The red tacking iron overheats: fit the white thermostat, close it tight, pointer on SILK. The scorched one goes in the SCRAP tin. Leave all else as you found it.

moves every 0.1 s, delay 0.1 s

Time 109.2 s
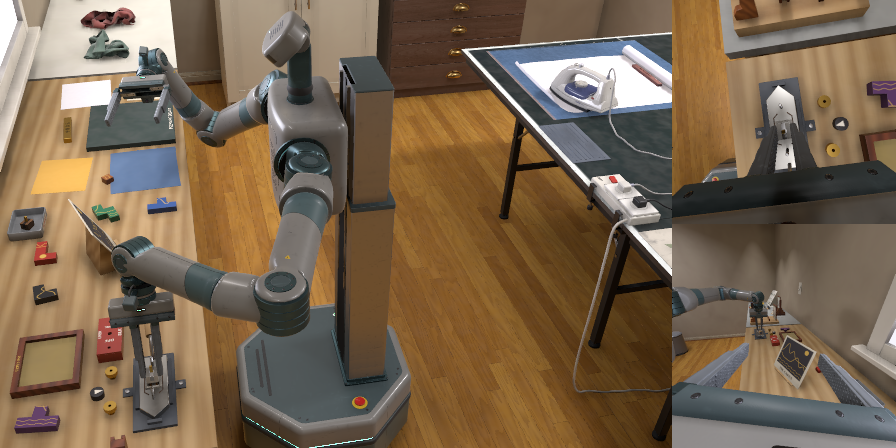C536 R364736693496523403401511506128e403791788 L408794518506596472403500478023e482727502

L501505501
L501504501
L501505501499500500500
L500504501
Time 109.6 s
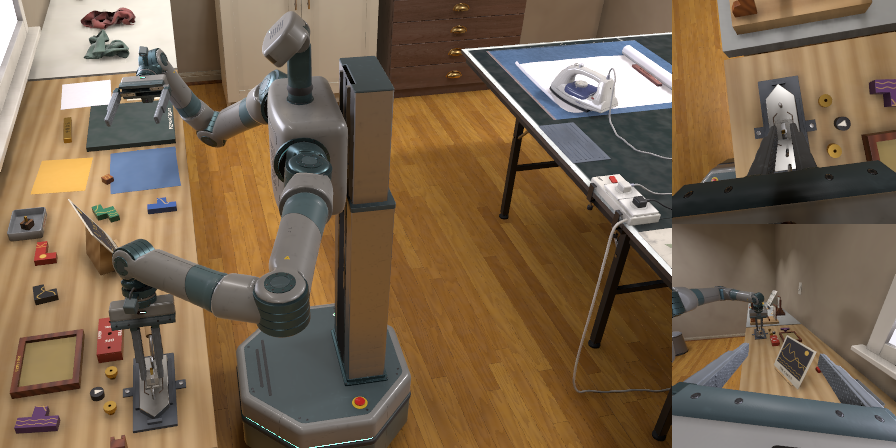C536 R364736693496523403401511506128e403791788 L408796518506596472403500478023e482728502

L500503501
hold
L501501501
hold
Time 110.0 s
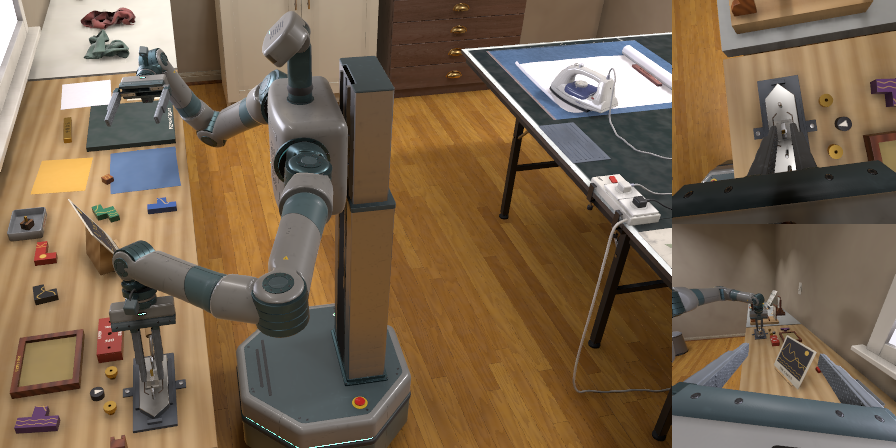C536 R364736693496523403401511506128e403791788 L408797518506595471403500478023e481728502

hold
L501499500
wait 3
L500499501500500500514
hold
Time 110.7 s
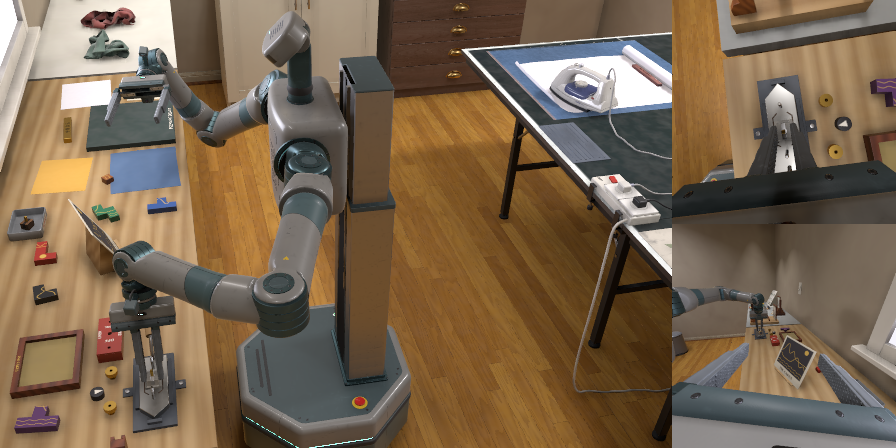C536 R364736693496523403401511506128e403791788 L408797518506596471403500478025e481728502

hold
L501499500
L501498500
L501497500
L501493501
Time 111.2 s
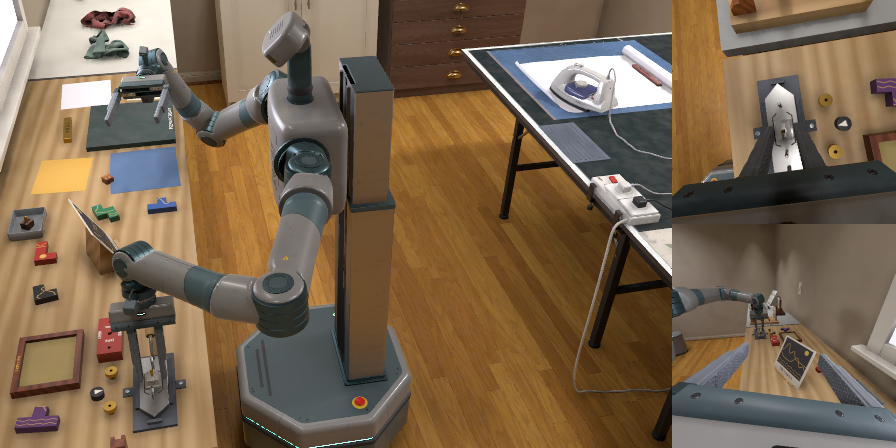C536 R364736693496523403401511506128e402791788 L408797518506596471403500478037e481728502

L501487501
L499480503
L493472509
L485467518500500500533
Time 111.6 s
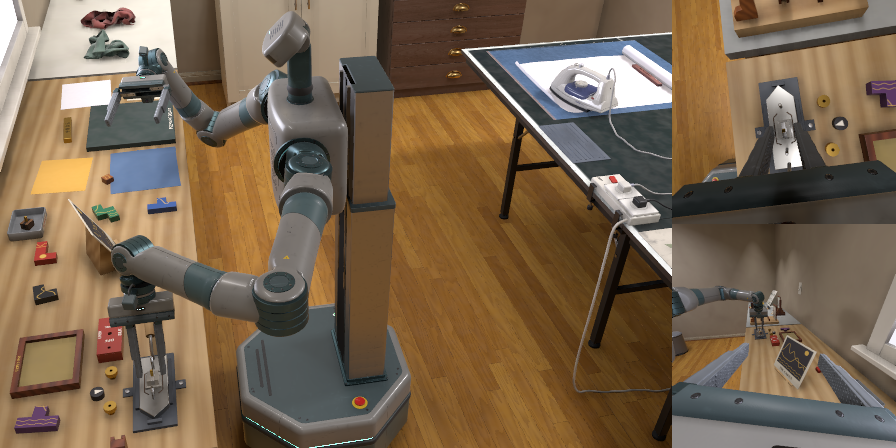C536 R364736693496523403401511506128e402791788 L408793518506596471403500478037e481727502

L473466531
L463469541
L457476549e434483517
L454485552
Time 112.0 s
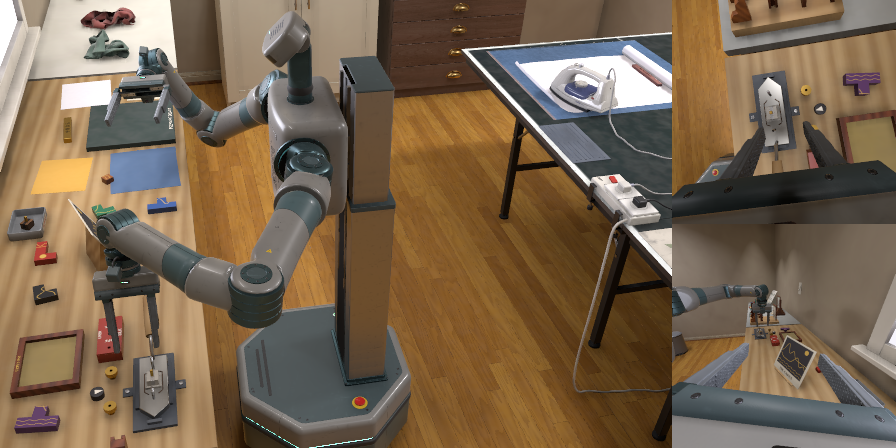C536 R364736693496523403401511506128e403791788 L398782528506596471403500478070e469724504

L453496554
L456509551e436489528
L462524544e446495526
L472532532e461502520
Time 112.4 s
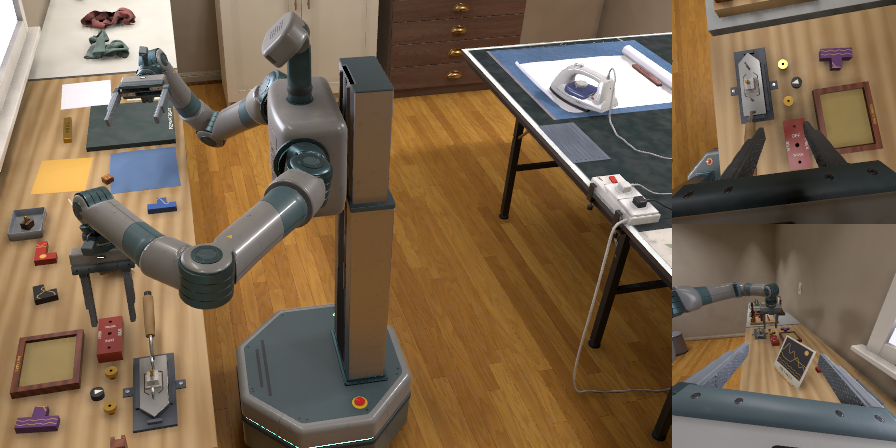C536 R364736693496523403401511506128e402791788 L382782545507595471403500478070e446719511

L484532519
L493525509
L498514503
hold
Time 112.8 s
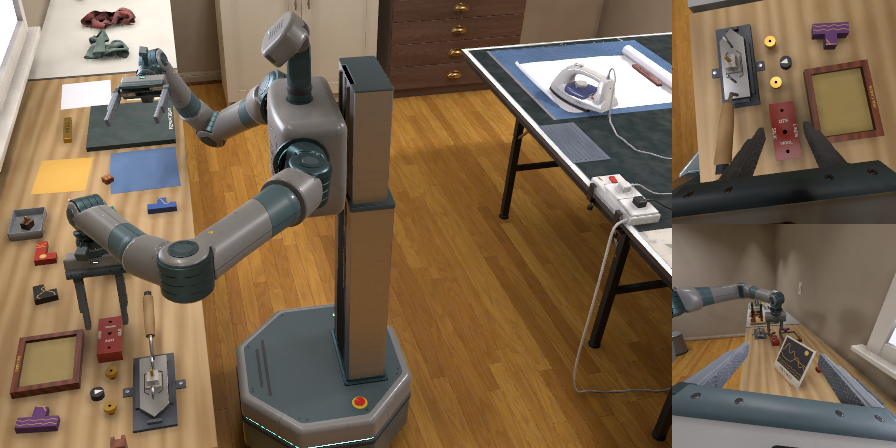C536 R364736693496523403401511506128e402791788 L376792552507595471403500478070e436721516

hold
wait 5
L501500500
hold
hold
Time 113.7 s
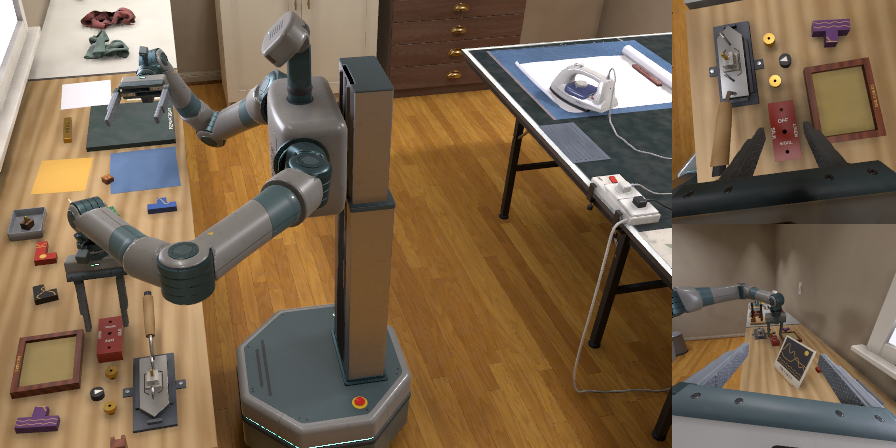C536 R364736693496523403401511506128e403791788 L376793552506596471403500478070e436722516

hold
L501506500
L501513500
L502521500
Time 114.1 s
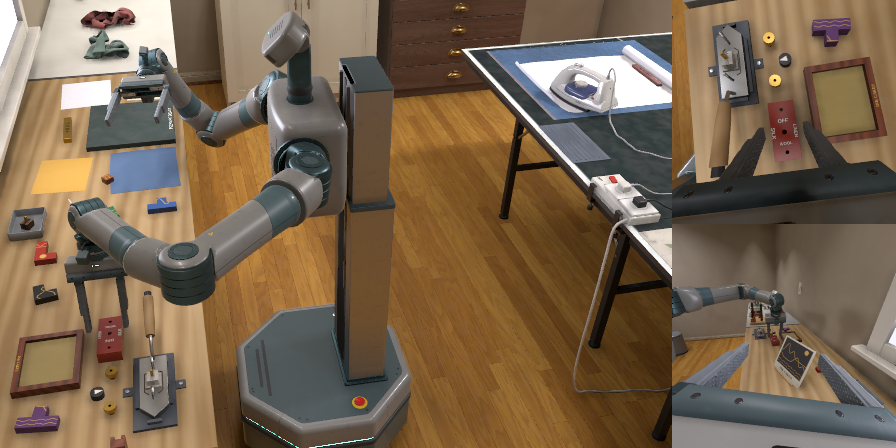C536 R364736693496523403401511506128e403791788 L376794552506596471403500478070e436722516

L501524500
L501521500
L501514500
L501507500
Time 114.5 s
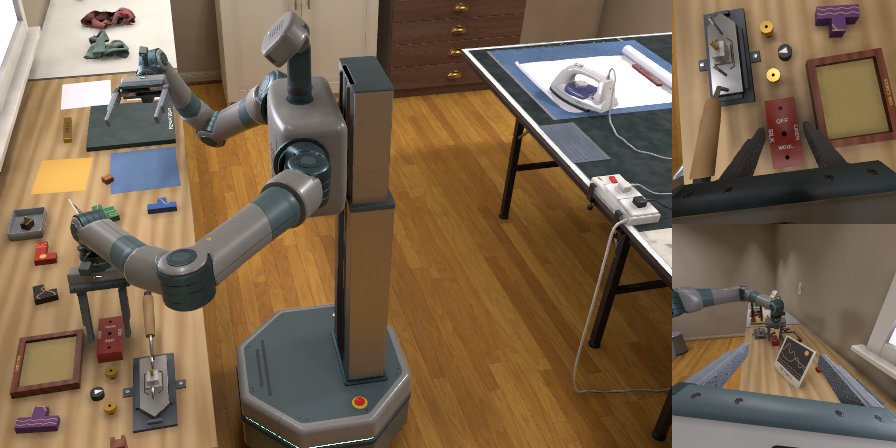C536 R364736693496523403401511506128e402791788 L376802552507596471403500478070e435726516

L501503500500500500478
hold
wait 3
L501497500
L501494500
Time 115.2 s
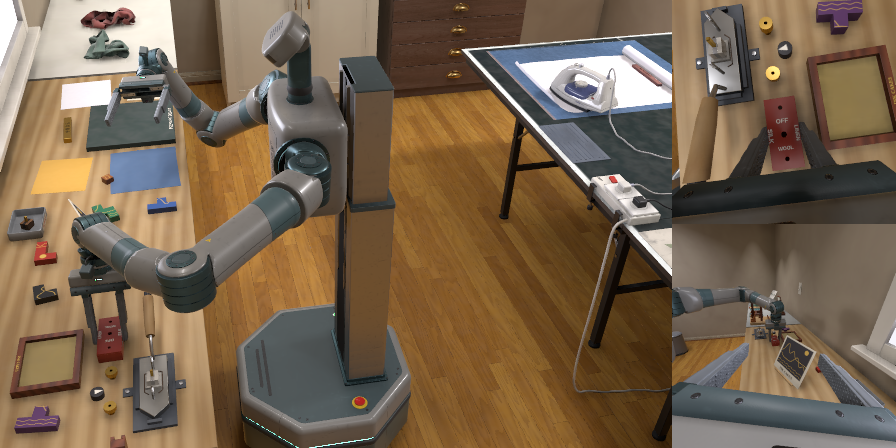C536 R364736693496523403401511506128e403791788 L376803552507596471403500478054e435727516

L501487500
L502479499
L505469495
L511460490e514481493
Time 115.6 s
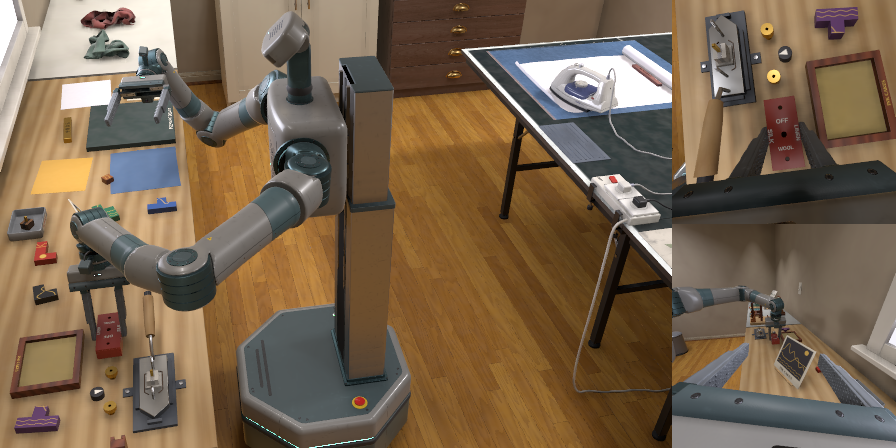C536 R364736693496523403401511506128e403791788 L376799552507596471403500478054e436725516

L520452479e525479488
L529449469e537480483
L539455458e549487479
L545465451e559493477
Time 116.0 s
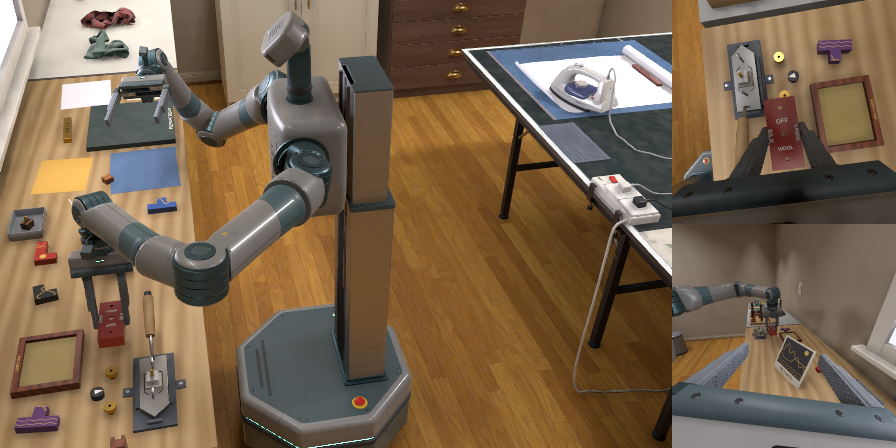C536 R364736693496523403401511506128e403791788 L383783544506596471403500478054e444719512

L549480447
L550493446
L547510449
L541523456
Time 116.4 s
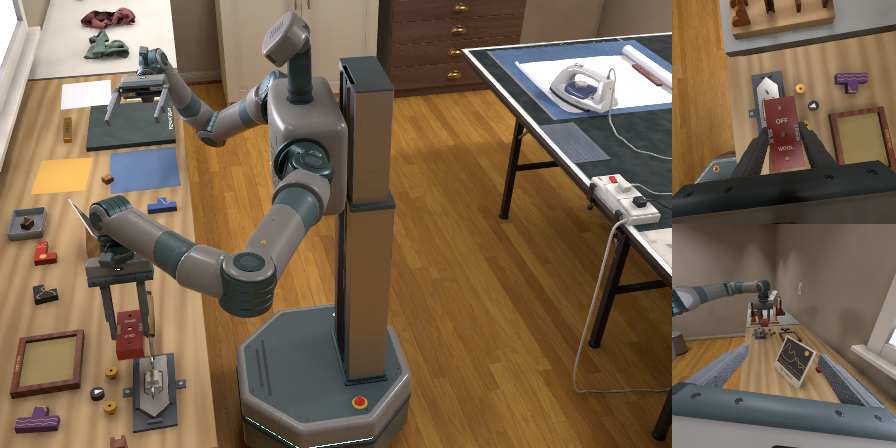C536 R364736693496523403401511506128e403792788 L399777527506596472402500478054e466719505

L528528470
L516525484
L507516494
hold
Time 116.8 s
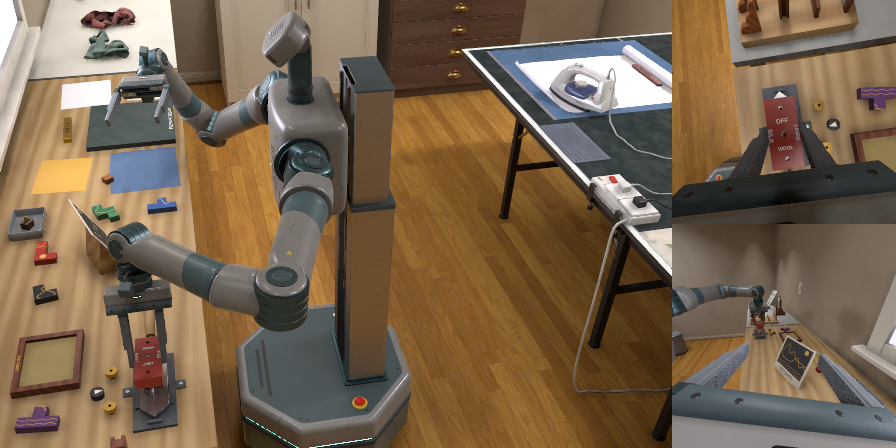C536 R364736693496523403401511506128e402791788 L408786517507596471403500478054e481724502

hold
hold
L501499501
hold
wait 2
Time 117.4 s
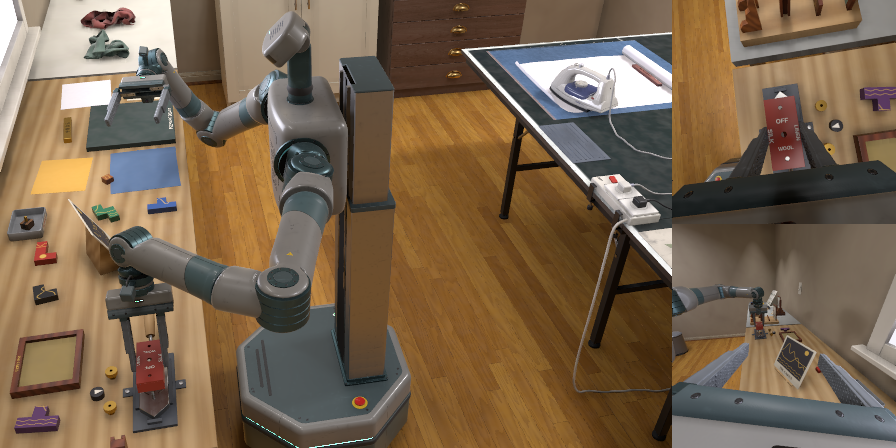C536 R364736693496523403401511506128e402791788 L409787517507596471403500478054e482725502

L500499502
hold
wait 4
L501500500
L501502500
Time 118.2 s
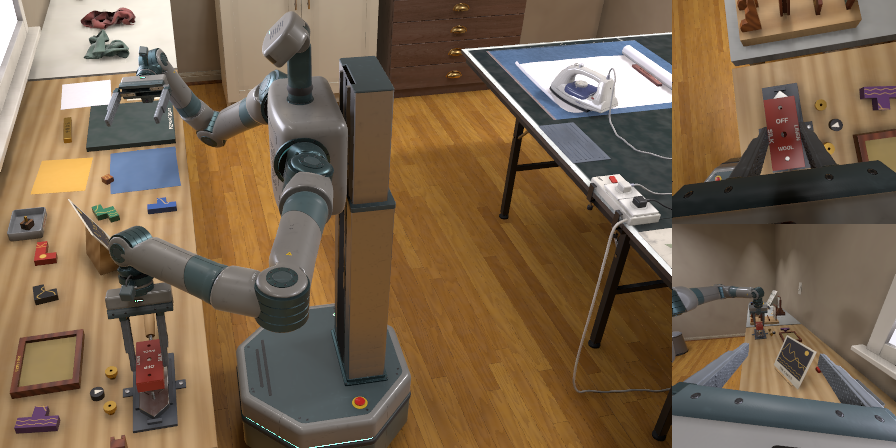C536 R364736693496523403401511506128e402791788 L408787517507596471403500478054e482725502

L501504500
L501505500
L501505500
L501506500
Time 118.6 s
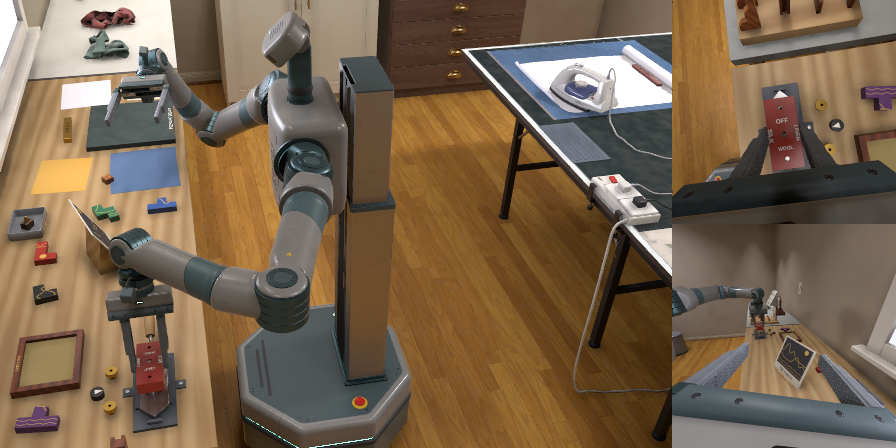C536 R364736693496523403401511506128e402791788 L408789517507596471403500478054e482725502

L501506501
L501506501
L501506501
L501506501
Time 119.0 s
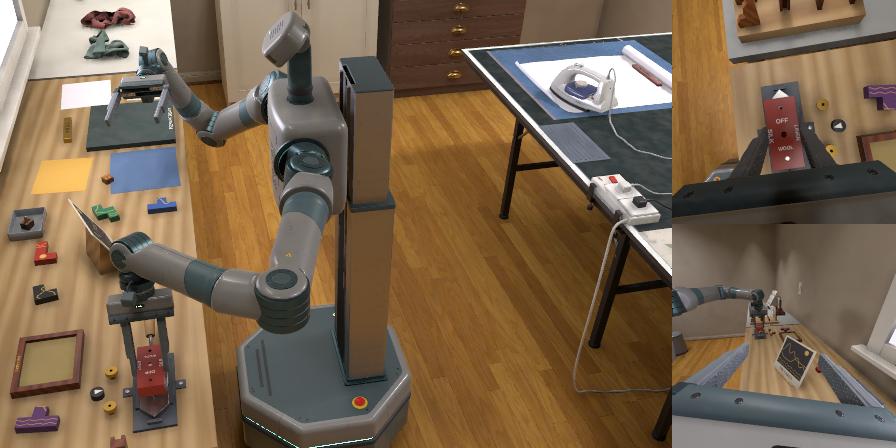C536 R364736693496523403401511506128e402791788 L408791517507596471403500478054e482726502

L501506500
L501506500
L501506500
L501506501
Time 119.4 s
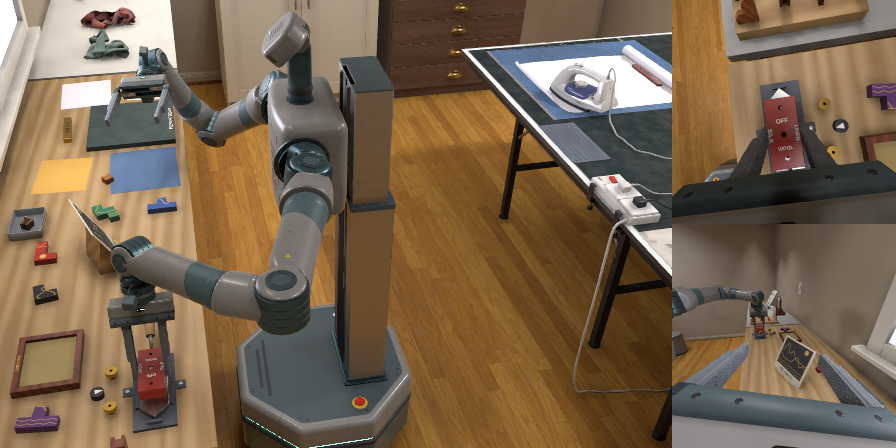C536 R364736693496523403401511506128e402791788 L408794517507596471403500478054e482726502

L501506501
L501506501
L501506501
L500505501
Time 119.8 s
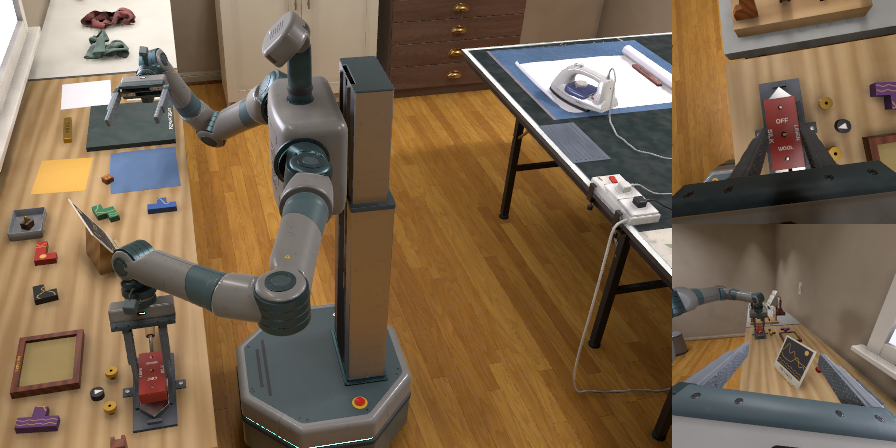C536 R364736693496523403401511506128e402791788 L409796517507596471403500478054e482727502

L500504501
hold
L501501500
hold
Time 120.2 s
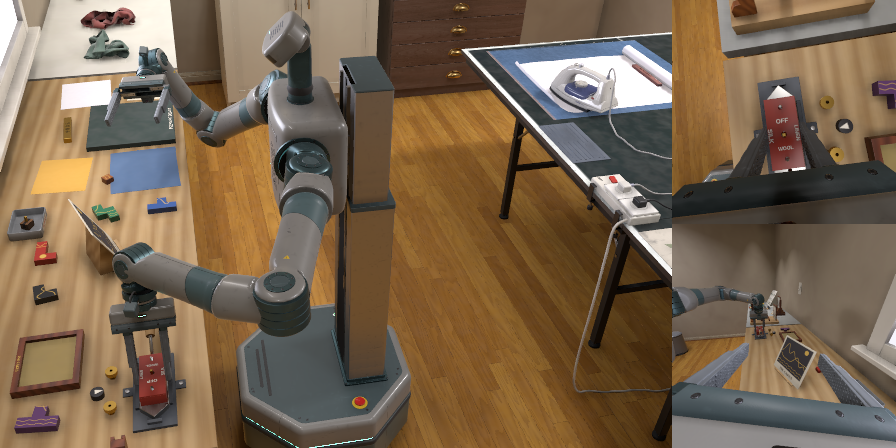C536 R364736693496523403401511506128e402791788 L408798517507596471403500478054e482727502

hold
L501499500
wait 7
L501499501500500500516
hold
hold
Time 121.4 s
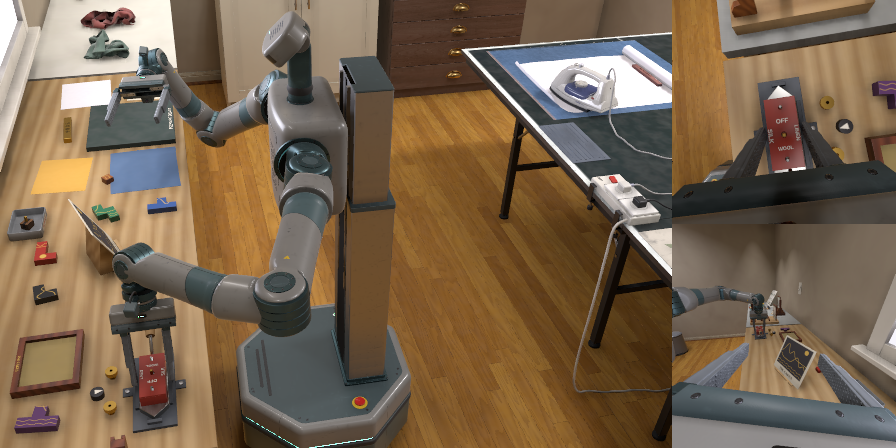C536 R364736693496523403401511506128e402791788 L409798517507596471403500478070e482727502

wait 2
L501497500
L501493500
L501486500
L499479501500499501500
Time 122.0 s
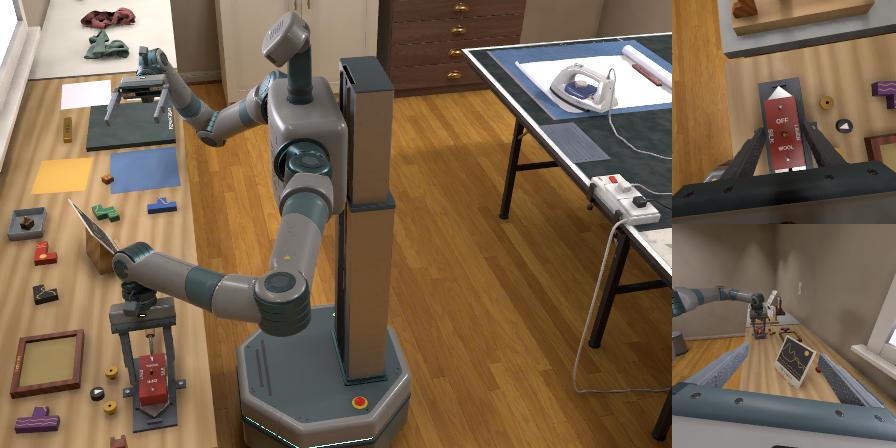C536 R364736693496523403401511506128e402791788 L409797517507596471403500478070e482727502

L492472504502496502500
L481470509506491504500
L462476516511483506500
L447488522515476508500
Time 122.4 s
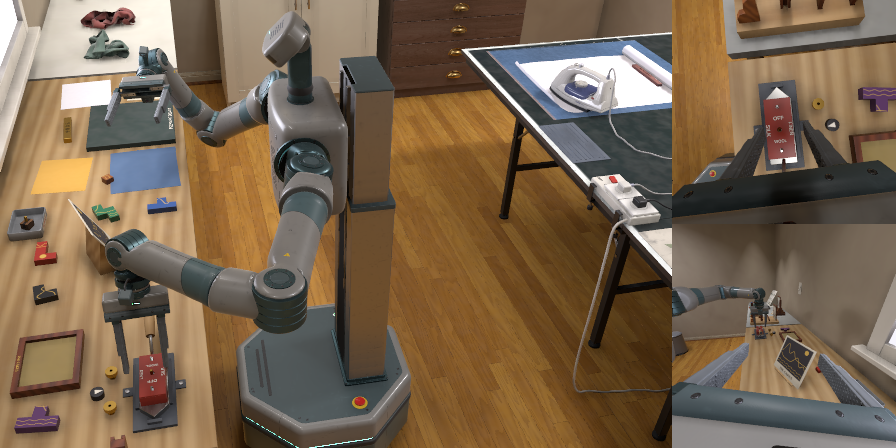C536 R364736693496523403401511506128e402791788 L405788518505597475404498471070e480726502

L442507524517473508500
L448522521516474507500
L465527514512480505500e477506505
L482525508508487503469e488504503
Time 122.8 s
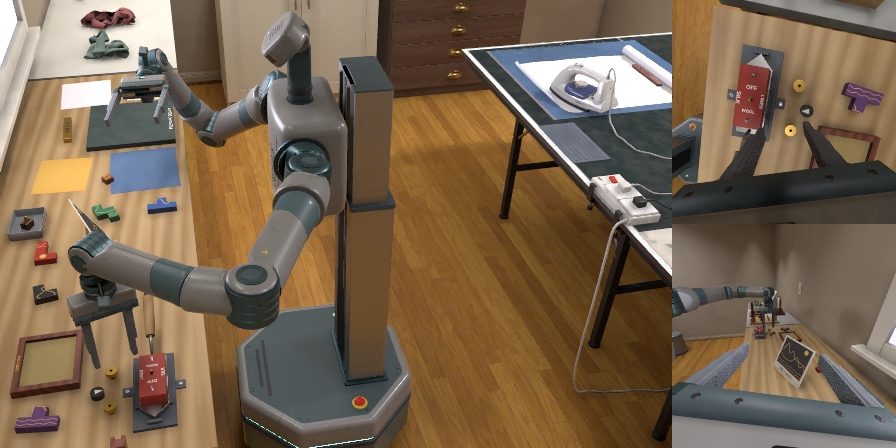C536 R364736693496523403401511506128e402791788 L386791525502600495417499444070e468725504

L494516504504493502500e495504501
Le500502500
hold
hold
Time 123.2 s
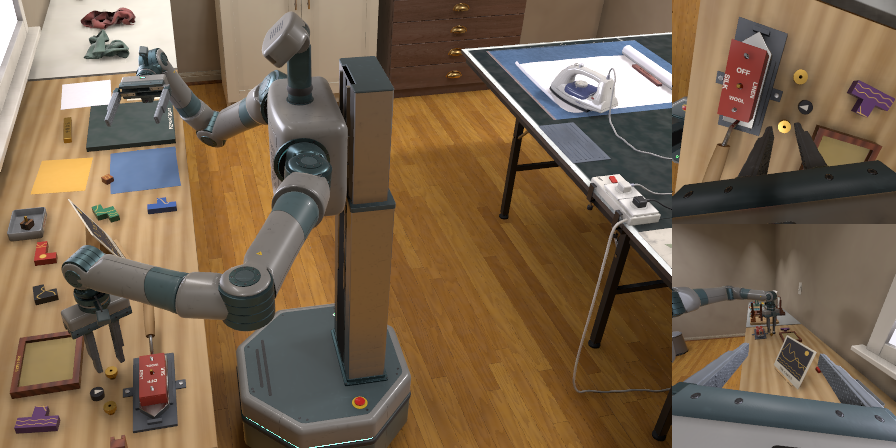C536 R364736693496523403401511506128e402791788 L383796526500600500422500437039e465726505

hold
L500505499
L501511499
L501517499
L501519500
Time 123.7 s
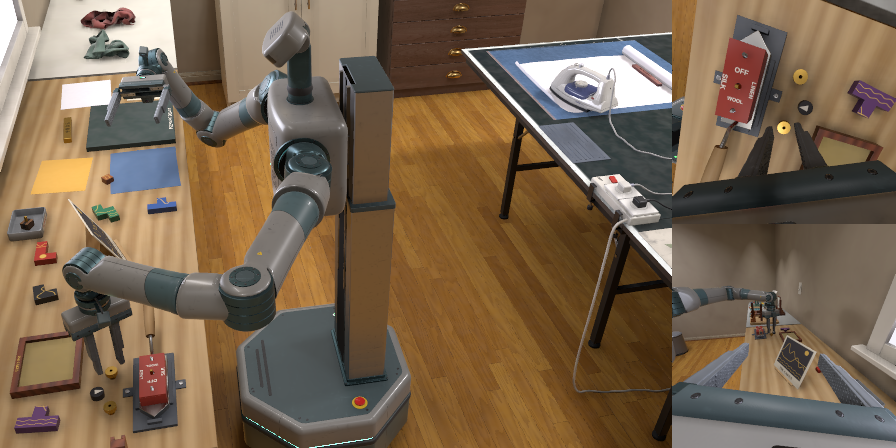C536 R364736693496523403401511506128e402792788 L383798526500600500422500437039e465727505

L501516501
L501511501
L500506501
L500503500500500500476
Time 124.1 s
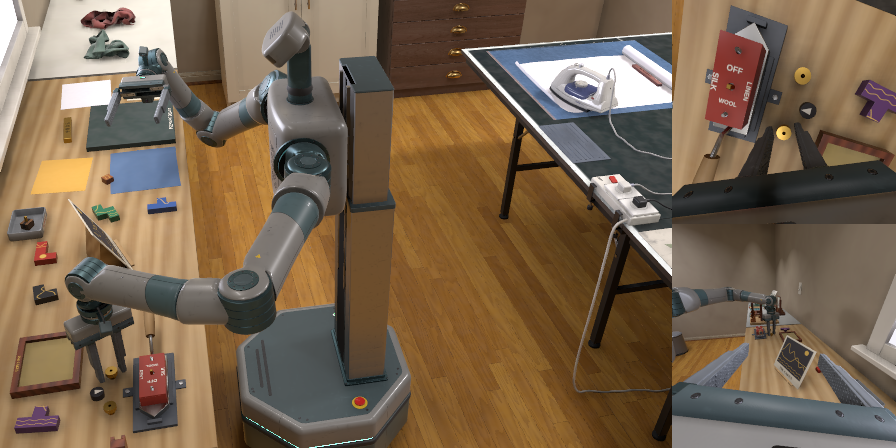C536 R364736693496523403401511506128e402792788 L383803526500600500422500437039e465729505

hold
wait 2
L501499500
L501497500
L501494500
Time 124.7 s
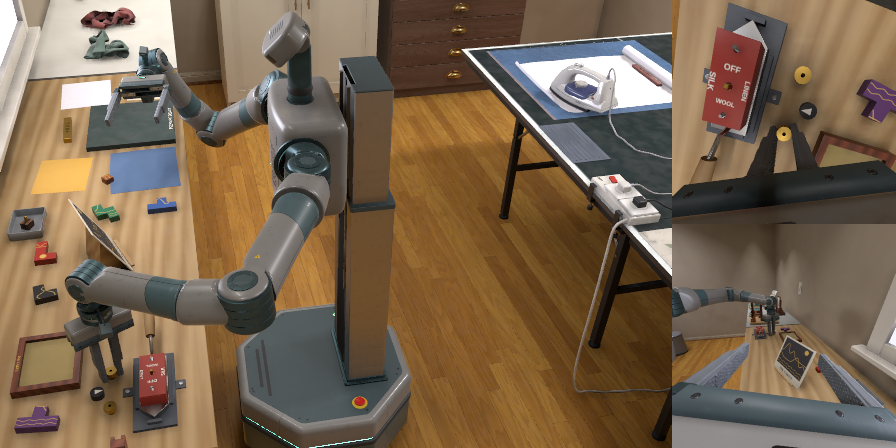C536 R364736693496523403401511506128e402792788 L383804526500600500422500437024e465729505

L502488501500499500500
L503482501500498500500
L506475501500496500500
L513468502500494500500
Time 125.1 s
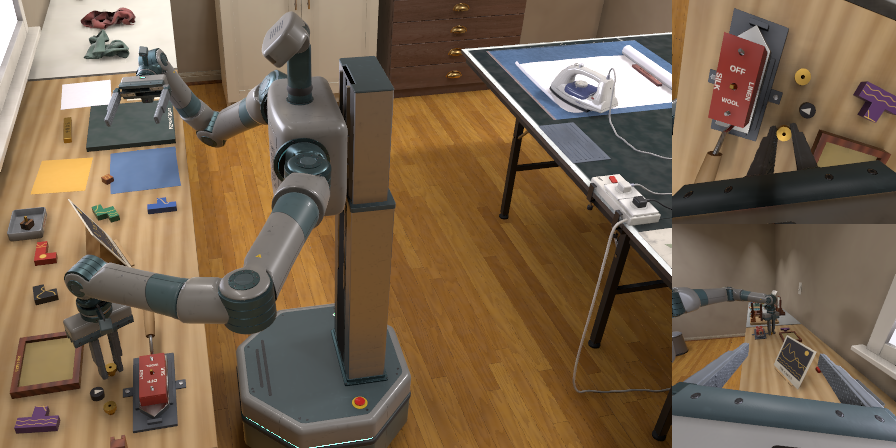C536 R364736693496523403401511506128e402792788 L383801526500600500423500436024e465728505

L526462502500490500500
L541460503500488500500
L551469503500487500500
L554482504501488499500
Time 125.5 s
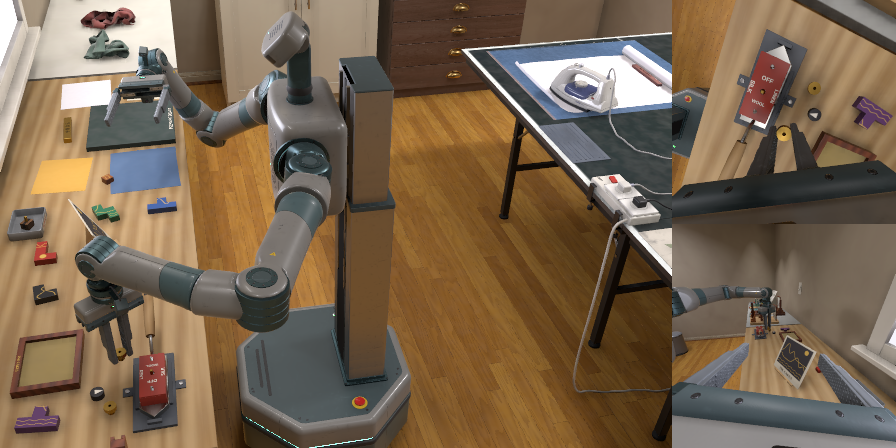C536 R364736693496523403401511506128e402792788 L392789526499600499431499428024e473726503

L542496503501490499500
L527506502
L513507501500497499500
hold
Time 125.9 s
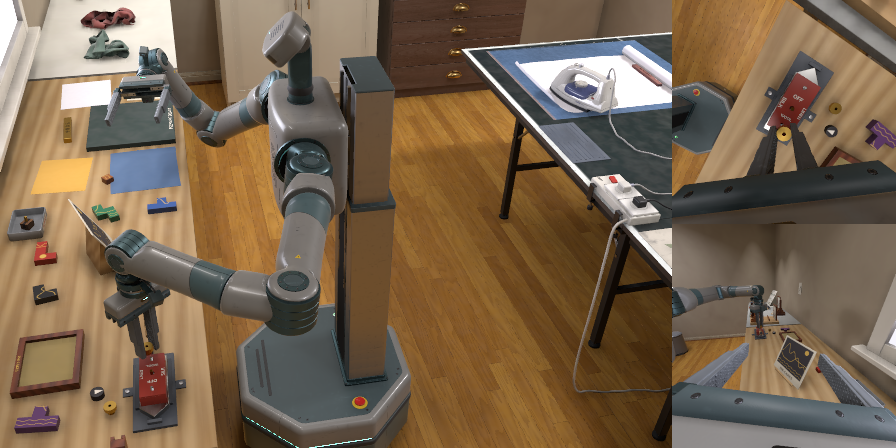C536 R364736693496523403401511506128e402792788 L405787528500600500439500421024e486726502

hold
hold
L501500501
L501501502
L501503502
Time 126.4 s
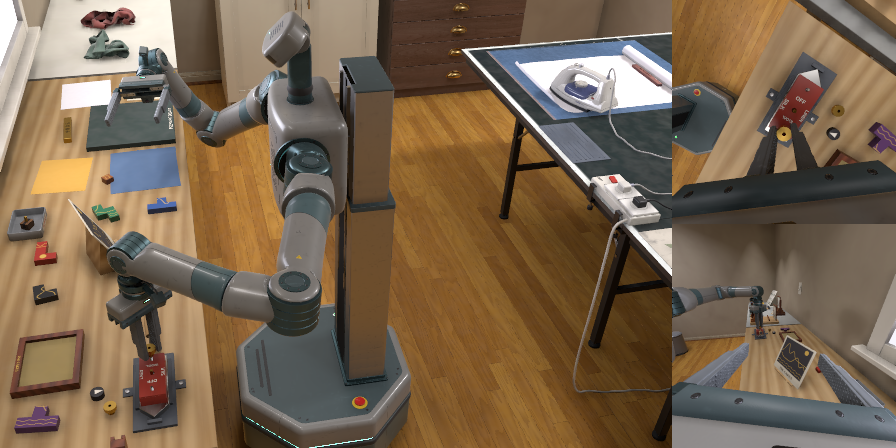C536 R364736693496523403401511506128e402792788 L406788528500600500439500421024e487727502

L501504501500500501500
L501505501
L501505500
L501504501
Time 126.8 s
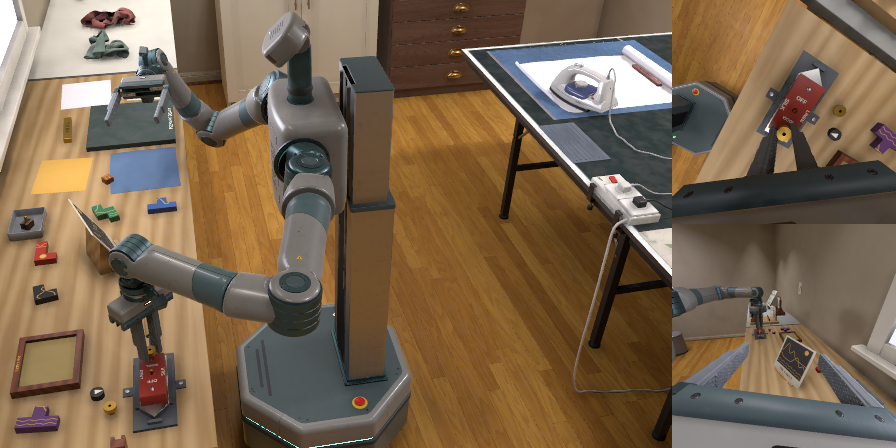C536 R364736693496523403401511506128e402792788 L406790528500600500439500421024e487727502

L501503501500504500500
L501502501500523500500
L501501501500546500500
L501501501500563500500e499499501
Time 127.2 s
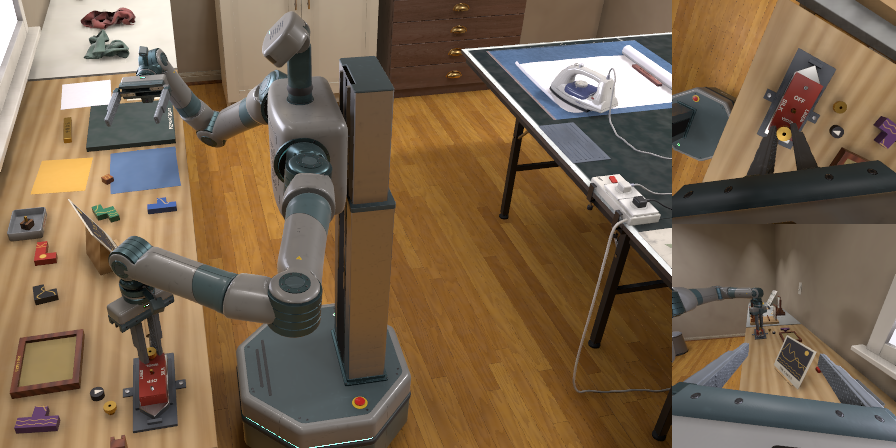C536 R364736693496523403401511506128e402791788 L406791528500600500429500430024e487727502

L502501501500570500500
L502501501500572500500
L502501501500573500500
L502501501500574500500
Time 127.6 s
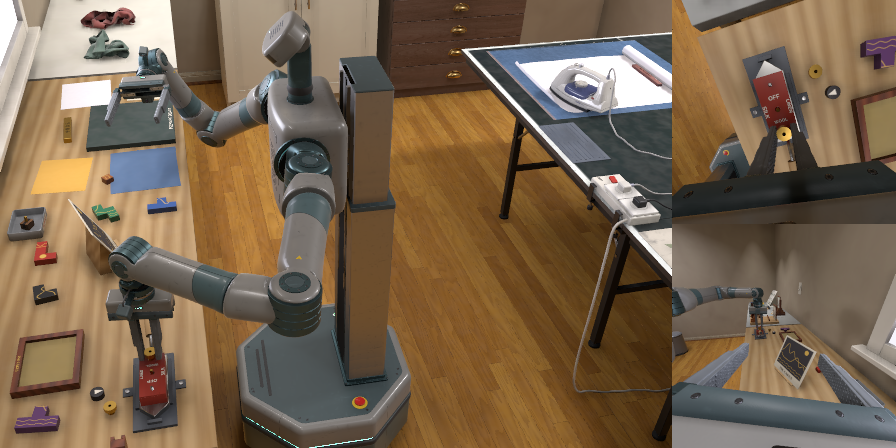C536 R364736693496523403401511506128e403791788 L406791528500600500400500501024e487727502

L502501500500574500500e499499501
L502501500500573500500
L502501500500573500500
L502501500500573500500
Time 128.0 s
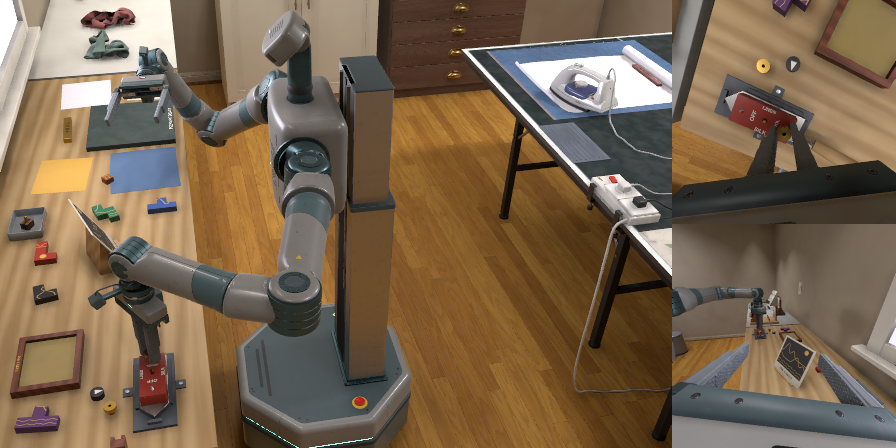C536 R364736693496523403401511506128e403791788 L406791528500600500435500576024e487727502

L502501500500574500500
L502501500500574500500
Re498500499 L502501500500573500500e498498500
L502501500500573500500
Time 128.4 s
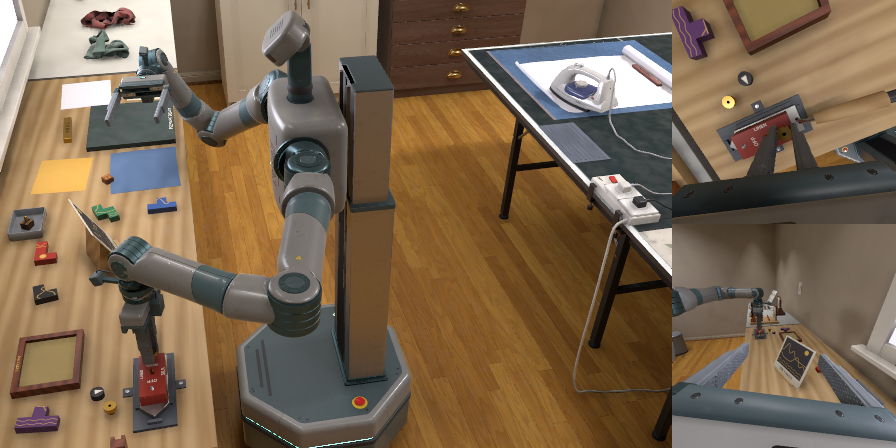C536 R364736693496523403401511506128e403791788 L406791528500600500515500599024e487728502

L502501499500573500500
L502501499500573500500
L502501499500573500500
L502501499500573500500
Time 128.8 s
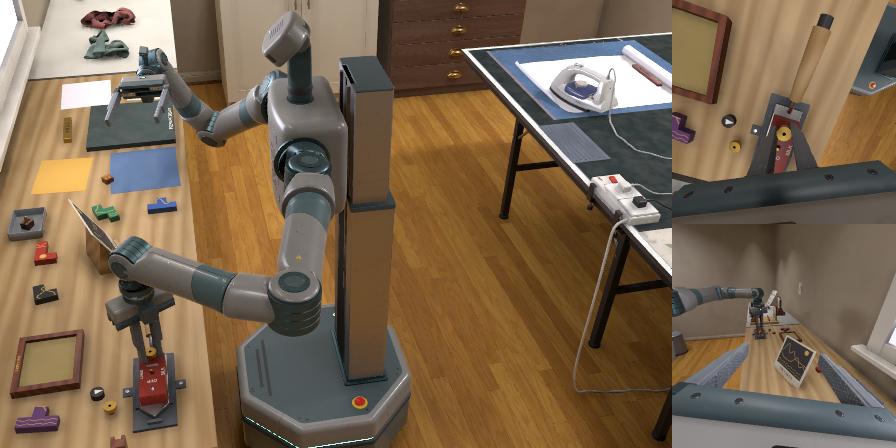C536 R364736693496523403401511506128e403791788 L406791528500600500584500555024e487727502

L501501499499574500500
Re499500499 L501501499499574500500e498498500
L501501500499574500500
L501501500500573500500
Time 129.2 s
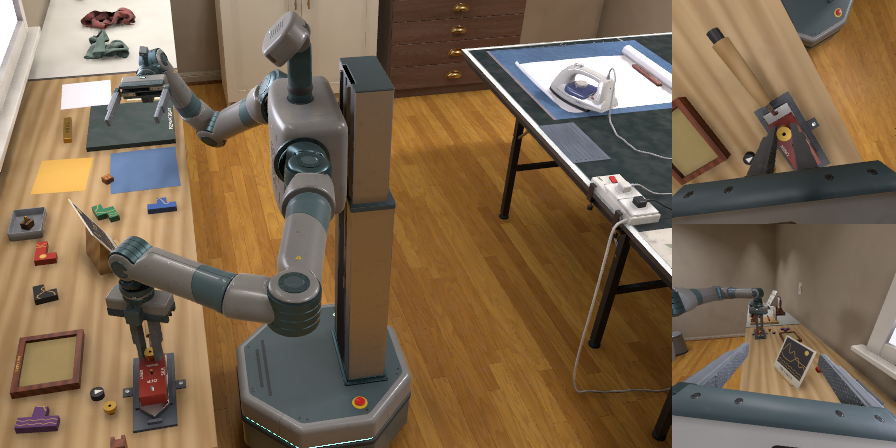C536 R364736693496523403401511506128e403791788 L406791528500600500596500473024e487727502

L501501500500573500500
L501501500500573500500
L501501500500573500500
L501501500500573500500
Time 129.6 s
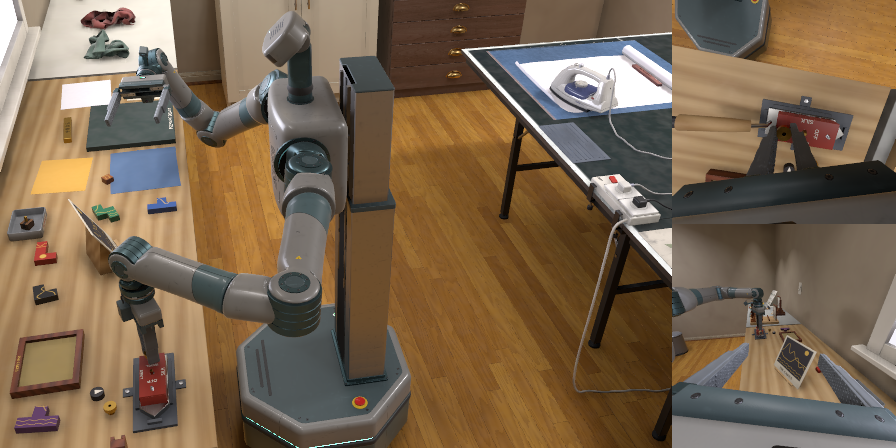C536 R364736693496523403401511506128e402792788 L406791528500600500544500410024e487727502

L501501500500557500500
L501501500500534500500
hold
hold
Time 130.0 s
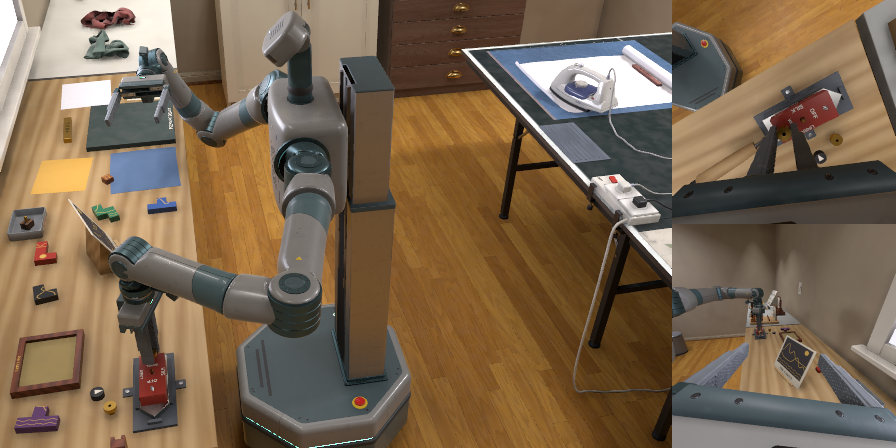C536 R364736693496523403401511506128e402792788 L406791528500600500486500401024e487728502

hold
hold
Re499500499 L501500500500476500511e499497500
L501500500500452500500
